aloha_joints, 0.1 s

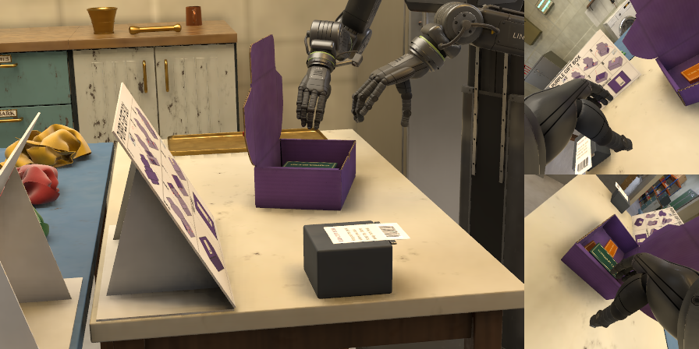R joints -10 40 -28 135 23 -65 -2, 336 -129 112, 9 -8 -99, 68 73 0, 75, tips 13 -4 104, 18 83 105, 3 83 105, -10 84 102, -23 82 89. L joints 2 52 -6 118 54 -57 1, 483 281 201, 15 -7 -99, -89 42 -17, 70, tips 12 2 104, 17 -81 105, 3 -81 106, -10 -81 102, -23 -81 89. Torso joints 767. Base. Camera 1402 1439 497, -49 -83 -26, -86 51 -3
[0.033, 0.907, -0.109, 2.051, 0.935, -0.994, 0.014, 0.87, 0.012, 0.002, 0.104, 0.017, -0.081, 0.105, 0.003, -0.081, 0.106, -0.010, -0.081, 0.102, -0.023, -0.081, 0.089, -0.177, 0.691, -0.490, 2.354, 0.406, -1.134, -0.040, 0.93, 0.013, -0.004, 0.104, 0.018, 0.083, 0.105, 0.003, 0.083, 0.105, -0.010, 0.084, 0.102, -0.023, 0.082, 0.089, 0.767, 0.000, 0.000, 0.000]

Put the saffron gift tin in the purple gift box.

[0.035, 0.907, -0.111, 2.051, 0.933, -0.995, 0.014, 0.87, 0.012, 0.002, 0.105, 0.017, -0.081, 0.105, 0.003, -0.081, 0.106, -0.010, -0.081, 0.102, -0.023, -0.081, 0.090, -0.412, 0.918, -0.314, 2.336, 0.607, -0.871, -0.047, 0.92, 0.012, -0.004, 0.104, 0.018, 0.083, 0.105, 0.003, 0.083, 0.105, -0.010, 0.084, 0.102, -0.023, 0.082, 0.089, 0.767, 0.000, 0.000, 0.000]
